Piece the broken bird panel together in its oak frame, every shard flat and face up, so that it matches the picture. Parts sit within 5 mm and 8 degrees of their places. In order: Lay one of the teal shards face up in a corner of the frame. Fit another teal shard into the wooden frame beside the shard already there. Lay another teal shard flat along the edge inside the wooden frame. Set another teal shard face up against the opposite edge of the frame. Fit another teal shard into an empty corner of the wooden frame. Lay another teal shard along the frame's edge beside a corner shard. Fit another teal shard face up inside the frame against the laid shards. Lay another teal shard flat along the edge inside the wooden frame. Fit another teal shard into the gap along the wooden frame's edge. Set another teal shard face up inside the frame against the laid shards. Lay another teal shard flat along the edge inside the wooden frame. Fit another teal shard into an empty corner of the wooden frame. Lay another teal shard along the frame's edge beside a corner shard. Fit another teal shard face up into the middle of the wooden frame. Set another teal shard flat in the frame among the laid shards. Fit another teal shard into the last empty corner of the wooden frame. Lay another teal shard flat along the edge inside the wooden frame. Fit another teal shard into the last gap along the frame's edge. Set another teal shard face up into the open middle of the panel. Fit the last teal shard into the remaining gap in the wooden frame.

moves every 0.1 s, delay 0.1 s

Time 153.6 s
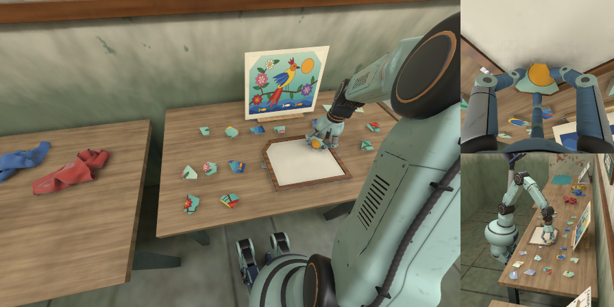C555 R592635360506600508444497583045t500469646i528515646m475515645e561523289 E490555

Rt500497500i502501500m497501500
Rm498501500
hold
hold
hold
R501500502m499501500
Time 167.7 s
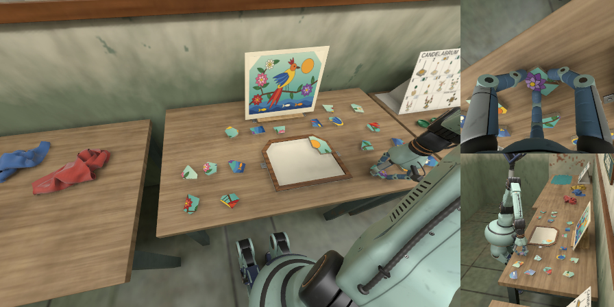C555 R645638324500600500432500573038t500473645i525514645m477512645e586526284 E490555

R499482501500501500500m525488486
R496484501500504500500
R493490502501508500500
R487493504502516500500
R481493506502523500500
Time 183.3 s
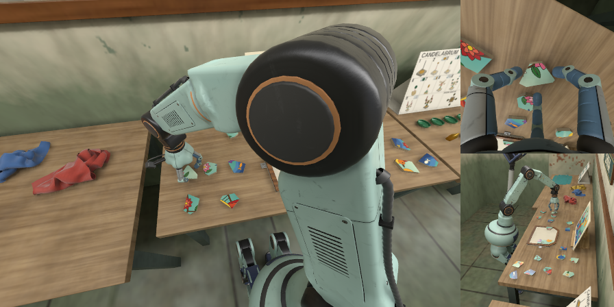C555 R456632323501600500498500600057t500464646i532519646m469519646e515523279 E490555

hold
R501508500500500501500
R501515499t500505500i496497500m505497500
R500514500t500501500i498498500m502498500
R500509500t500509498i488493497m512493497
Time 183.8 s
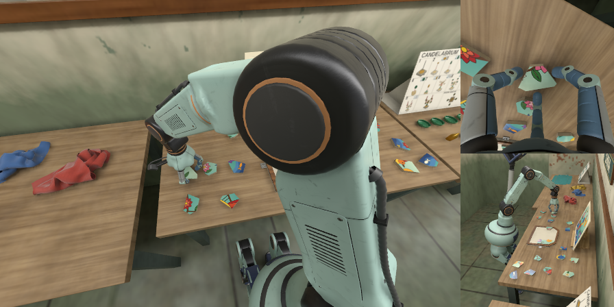C555 R457637322500600500497500600051t500467646i529517646m471517646e514524280 E490555

Rt500504500i496498500m504498500
Rt500503501i497499501m503498501
Rt500504499i493496498m507496498
R500502500t500514495i482489492m518489492
Rt500522490i472484484m527484484
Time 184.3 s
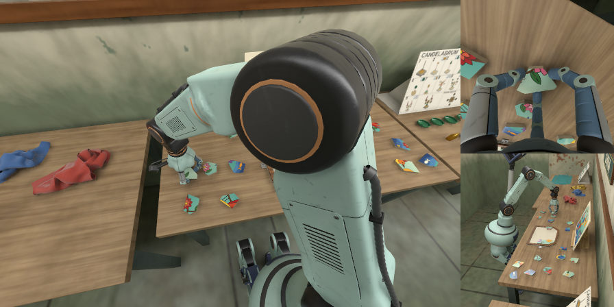C555 R457637322500600500497500600042t500470646i525514646m475514646e514525280 E490555

hold
R500500500i474485486
R500491500m526485486
R502482500
R508483502500496501500
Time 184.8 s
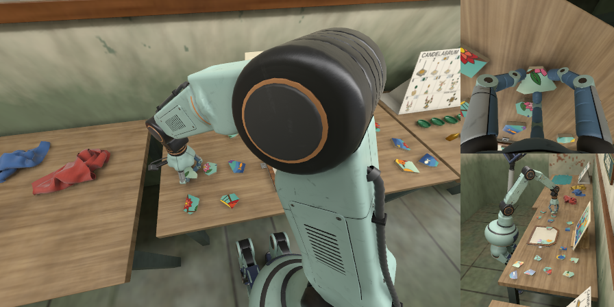C555 R457634322500600500497500600040t500471645i524514645m476514645e516523279 E490555

R516490505499491501500
R528494510499484501500
R540493514500477502500
R552493517500471503500
R559494519500467504500
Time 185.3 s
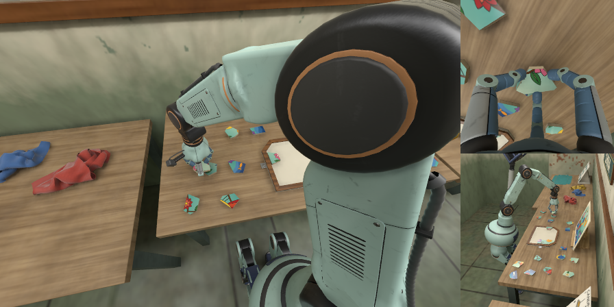C555 R475629328496600499463500593040t500471645i524514645m476514645e527518277 E490555

R561496520500465504500
R562498520501464504500
R562499519501464504500
R561498520502464504500
R561499520502465504500
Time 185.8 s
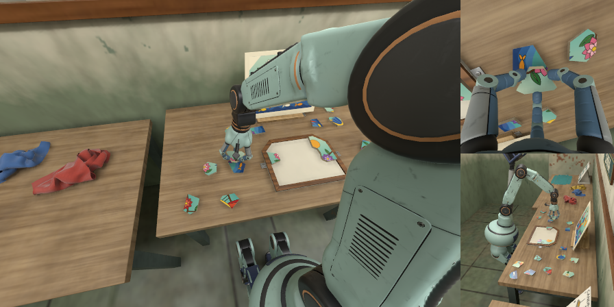C555 R508628339489599495414492550040t500471645i524514645m476514645e539515276 E490555

R562500520503465504500
R560501520503466504500
R557502519503467504500
R548504516503472504500
R537506512503479503500
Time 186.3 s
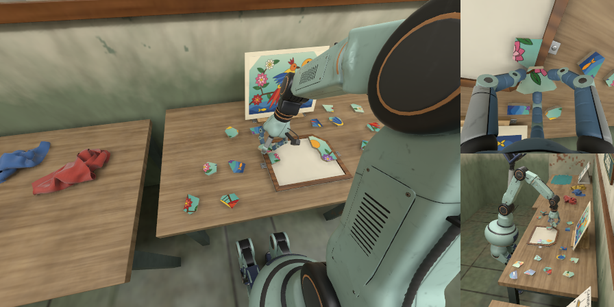C555 R539629349483598492402482492040t500471645i524514645m476514645e548518283 E490555

R524505508503486502500
R514503504501491501500
R506501502
R501500501501499499500
R500500500
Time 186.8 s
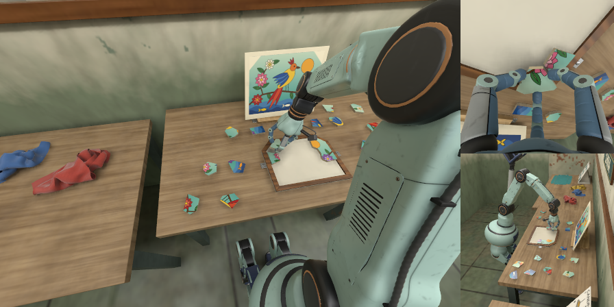C555 R547630352482598492405481477040t500471645i524514645m476514645e550519286 E490555

hold
hold
R500501500499499501500
R500502500499498503500
R500506500
R500509500
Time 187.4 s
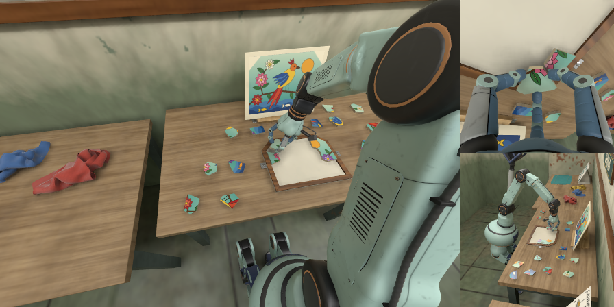C555 R547631352480598491406479475040t500471645i524514645m476514645e551520287 E490555

R500507500
R500504500t500516494i481488491m520489491
Rt500505499i493496498m507496498
Rt500499500i501500500m499500500
Rt500497500i502501500m498501500
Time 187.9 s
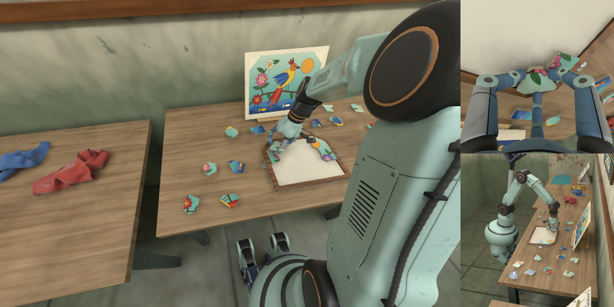C555 R547634352480598491406479475042t500470646i524514646m475514646e551521288 E490555

Ri502501500
hold
hold
hold
R498500500t500501500
